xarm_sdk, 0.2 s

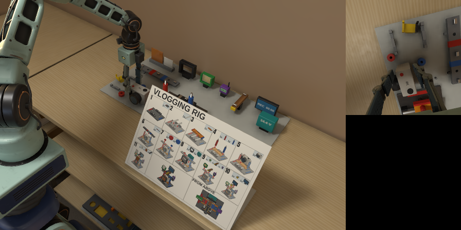R 577 90 74, 0 -1 -100, 100 4 0, 58. Base. Camera -198 -658 912, 60 41 -69, 61 -79 5
arm.set_servo_cartesian([576.5, 89.9, 74.2, -179.8, 0.4, 92.4])
arm.set_gripper_position(355)
base.move(0.0, 0.0, 0.0)

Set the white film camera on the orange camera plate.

arm.set_servo_cartesian([576.7, 89.0, 50.2, -180.3, 0.4, 92.4])
base.move(-0.1, -0.2, 0.0)
